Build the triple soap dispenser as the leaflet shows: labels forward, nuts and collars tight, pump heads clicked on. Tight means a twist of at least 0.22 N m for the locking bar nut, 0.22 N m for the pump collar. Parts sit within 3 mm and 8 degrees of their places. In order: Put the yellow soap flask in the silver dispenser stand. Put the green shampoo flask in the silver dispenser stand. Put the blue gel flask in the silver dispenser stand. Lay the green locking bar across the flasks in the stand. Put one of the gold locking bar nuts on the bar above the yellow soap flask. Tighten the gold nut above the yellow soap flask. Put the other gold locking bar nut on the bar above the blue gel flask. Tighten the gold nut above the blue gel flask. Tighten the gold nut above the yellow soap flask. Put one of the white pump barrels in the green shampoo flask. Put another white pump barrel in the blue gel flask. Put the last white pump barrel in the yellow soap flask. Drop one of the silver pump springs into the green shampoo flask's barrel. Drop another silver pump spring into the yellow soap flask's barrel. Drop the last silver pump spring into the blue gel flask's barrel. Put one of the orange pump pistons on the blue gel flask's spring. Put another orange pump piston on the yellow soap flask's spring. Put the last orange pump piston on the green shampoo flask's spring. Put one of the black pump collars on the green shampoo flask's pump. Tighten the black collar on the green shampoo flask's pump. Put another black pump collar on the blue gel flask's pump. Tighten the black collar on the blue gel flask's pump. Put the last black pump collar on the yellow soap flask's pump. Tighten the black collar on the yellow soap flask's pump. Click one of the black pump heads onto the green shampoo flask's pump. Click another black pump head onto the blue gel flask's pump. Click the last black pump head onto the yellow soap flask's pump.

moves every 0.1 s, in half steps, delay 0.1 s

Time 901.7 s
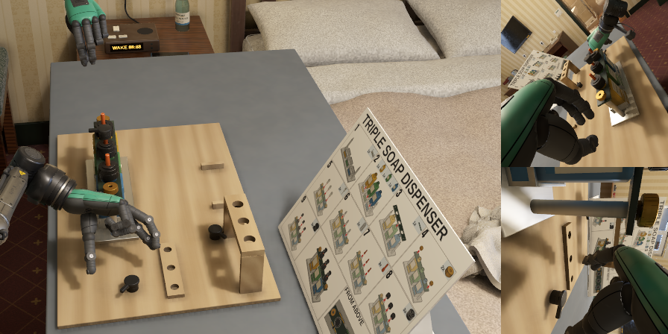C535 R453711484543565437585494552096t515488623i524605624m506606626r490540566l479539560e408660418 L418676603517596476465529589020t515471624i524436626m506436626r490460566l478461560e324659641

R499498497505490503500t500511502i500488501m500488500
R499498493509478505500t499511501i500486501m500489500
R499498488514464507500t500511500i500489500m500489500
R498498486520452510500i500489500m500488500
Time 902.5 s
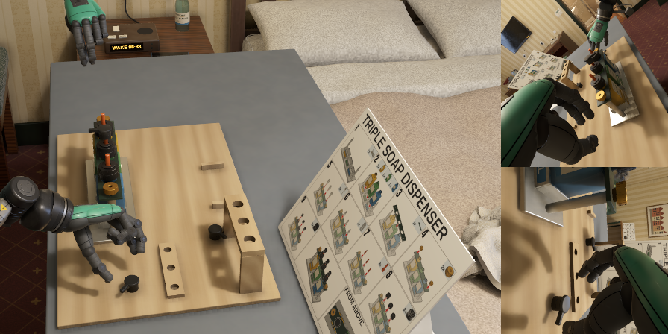C535 R453711481555581478549491587059t515505625i524578626m506579626r490540566l479539560e384662396 L418676602517596476465529589020t515471624i524436626m506436626r490460566l478461560e324659641

R507496486515450519500t500510500i500496500m500495500
R509496487513456518500t500510500
R508496488512458520500t500501499i500497499m500497499r500500499l500500499
R508498488510454521500t500505499i500496499m500496499r500500497l500500498
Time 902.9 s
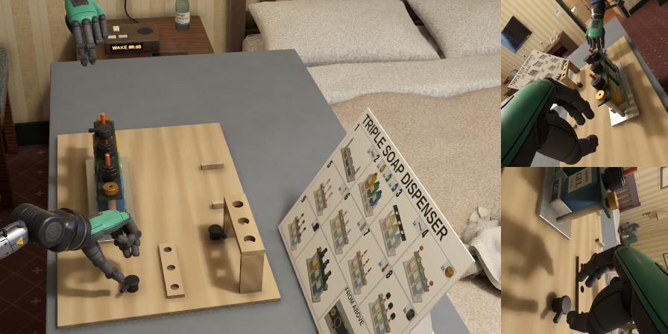C535 R454711480546588503518487597039t515518625i524572626m506572626r490540566l479539560e374662391 L418676603517596476465529589020t515471624i524436626m506436626r490460566l478461560e324659641

R509498491509450522500t500503500i500501500m500501500r501500500l501500500
R511498492505444525500t500505500i500499500m500499500r500500501l501500500
R514498491503438529500t500501500i500502500m500502500l500500501
R513498493500436531500i500501500m500501500
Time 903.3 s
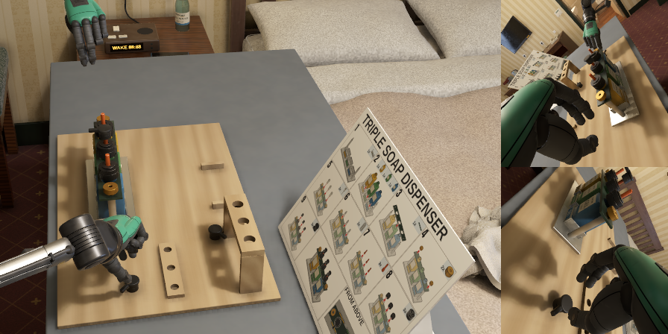C535 R455711478526594521484482597034t515522624i524571625m506571625r490540566l479539559e381661395 L418676602517596476465529589020t515471624i524436626m506436626r490460566l478461560e324659641

R513500493497436532500e598490575
R512500495494440529500e592490583
R511500497491446522500e580498584
R505502498491458518500
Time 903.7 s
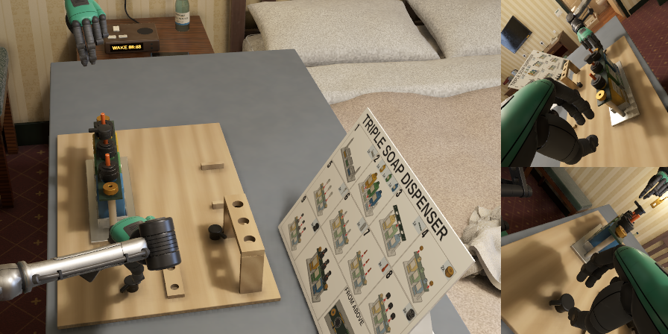C535 R457711477495597525447476582036t515521624i524572625m506572625r490540566l479539559e400660409 L419676603517596476465529589020t515471624i524436626m506436626r490460566l478461560e324659641

R503502499491472513500
R501500498494484508500
hold
hold
